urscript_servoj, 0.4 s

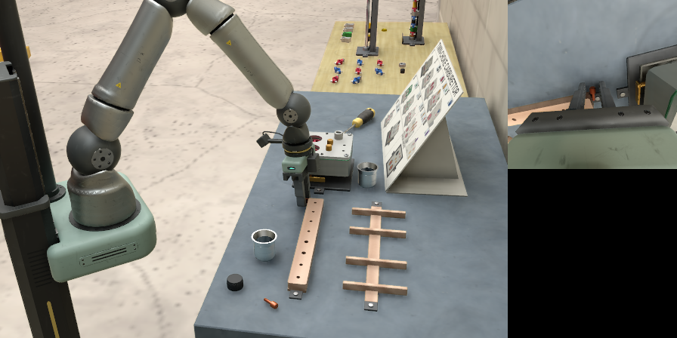R joints -7 30 -32 117 23 34 7, 476 -170 14, 7 -8 -99, 74 67 0, 25. Torso joints 478. Base. Camera -150 -1234 746, 37 80 -47, 90 -44 -4
servoj([-0.1206, 0.5236, -0.5669, 2.0443, 0.4090, 0.5875, 0.1285])
rq_move(197)
set_torso([0.478])
set_base([0.000, 0.000, 0.0000])

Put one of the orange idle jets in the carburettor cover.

servoj([-0.1221, 0.5176, -0.5711, 2.0413, 0.4066, 0.5992, 0.1333])
rq_move(255)
set_base([0.000, 0.000, 0.0001])
